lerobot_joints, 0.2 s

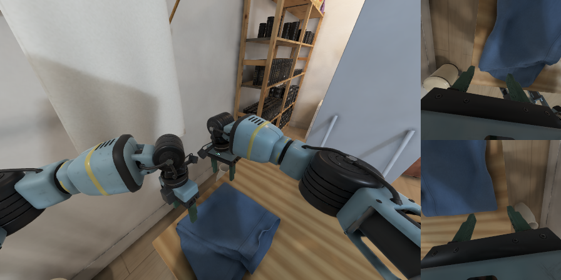R joints 118 2 -84 49 -96 98 -95, 629 -51 373, -6 -8 -99, 63 77 -10, 70. L joints 113 28 -81 103 -90 93 34, 474 79 373, -8 -9 -99, -64 -76 12, 70. Torso joints 354. Base. Head 0 32. Camera 222 1 778, 85 0 -52, 0 -100 0
{"right_j1.pos": 117.9, "right_j2.pos": 2.2, "right_j3.pos": -84.4, "right_j4.pos": 48.5, "right_j5.pos": -96.4, "right_j6.pos": 97.9, "right_j7.pos": -94.6, "right_grip.pos": 63, "left_j1.pos": 112.7, "left_j2.pos": 28.1, "left_j3.pos": -80.9, "left_j4.pos": 103.1, "left_j5.pos": -89.8, "left_j6.pos": 92.9, "left_j7.pos": 34.4, "left_grip.pos": 63, "t1.pos": 354.4, "forward.pos": 0.0, "left.pos": 0.0, "turn_left.pos": 0.0, "pan.pos": 0.0, "tilt.pos": 31.5}

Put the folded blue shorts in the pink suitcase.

{"right_j1.pos": 118.0, "right_j2.pos": 1.3, "right_j3.pos": -84.6, "right_j4.pos": 46.8, "right_j5.pos": -96.4, "right_j6.pos": 98.5, "right_j7.pos": -94.5, "right_grip.pos": 63, "left_j1.pos": 113.0, "left_j2.pos": 28.0, "left_j3.pos": -81.3, "left_j4.pos": 103.4, "left_j5.pos": -90.2, "left_j6.pos": 93.3, "left_j7.pos": 34.0, "left_grip.pos": 63, "t1.pos": 354.4, "forward.pos": 0.0, "left.pos": 0.0, "turn_left.pos": 0.0, "pan.pos": 0.0, "tilt.pos": 31.5}
